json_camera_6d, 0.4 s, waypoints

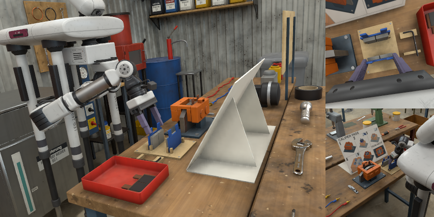R -31 65 949, 43 90 6, -49 29 -82, 72. Base. Camera 400, -11 -96 -28
{"arm": {"position": [-0.031, 0.065, 0.949], "rotation": [0.760, -0.326, -0.562, -0.485, 0.290, -0.825], "gripper": 0.072}, "base": [0.000, 0.000, 0.000]}

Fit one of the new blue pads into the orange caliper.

{"arm": {"position": [-0.034, 0.038, 0.942], "rotation": [0.764, -0.328, -0.556, -0.478, 0.291, -0.829], "gripper": 0.062}, "base": [0.000, 0.000, 0.000]}
